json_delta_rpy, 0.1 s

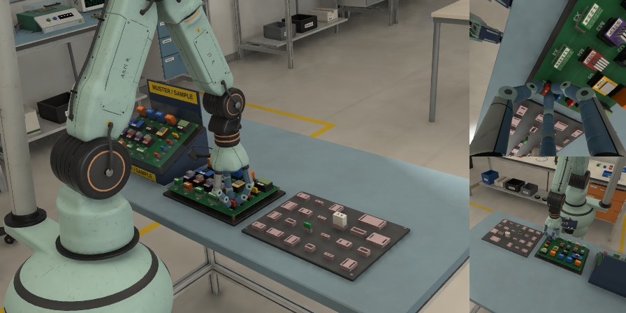R 320 -21 39, -3 -1 -100, 100 1 -3, 14, tips 0 -17 147, 12 9 145, -11 8 145. Base. Camera -528 -937 740, 62 66 -43, 69 -72 -9

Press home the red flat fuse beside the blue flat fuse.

{"arm": {"position": {"x": 0.1, "y": 0.0, "z": 0.6}, "grip": 0.14, "thumb": {"thumb_x": 0.0, "thumb_y": 1.0, "thumb_z": -0.1}, "index": {"index_x": 1.3, "index_y": -0.2, "index_z": 0.2}}}
